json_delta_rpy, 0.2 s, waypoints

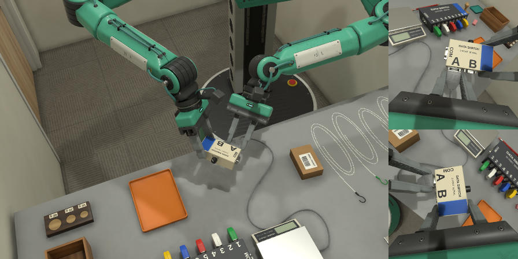R 666 -335 130, 41 20 -89, 83 -48 28, 60. L 659 -251 110, 56 -49 -67, -57 -81 12, 30. Camera 1319 -410 1002, -63 5 -77, 17 98 -7

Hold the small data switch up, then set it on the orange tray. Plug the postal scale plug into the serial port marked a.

{"right": {"position": {"x": 1.1, "y": -1.2, "z": 0.1}, "rotation": {"roll": 0.3, "pitch": -0.5, "yaw": -0.5}, "grip": 0.46}, "left": {"position": {"x": -0.4, "y": -0.2, "z": -1.5}, "rotation": {"roll": 0.0, "pitch": 0.8, "yaw": 0.1}, "grip": 0.00}}
